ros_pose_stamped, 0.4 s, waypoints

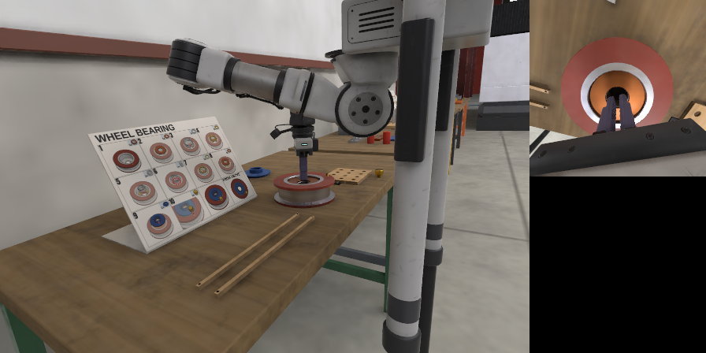R 481 -204 72, 1 0 -100, 54 -84 0, 8. Base. Camera 37 624 324, 56 -79 -25, -82 -56 -7
pose: {position: {x: 0.4808, y: -0.2036, z: 0.0723}, orientation: {x: 0.960, y: 0.280, z: 0.007, w: 0.000}}
gripper: {position: 0.0083}
base: {forward: 0.0000, left: 0.0000, turn_left: 0.000}

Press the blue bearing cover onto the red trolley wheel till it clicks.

pose: {position: {x: 0.5478, y: -0.2422, z: 0.0904}, orientation: {x: 0.940, y: 0.341, z: 0.008, w: 0.000}}
gripper: {position: 0.0568}
base: {forward: -0.0001, left: -0.0002, turn_left: 0.000}
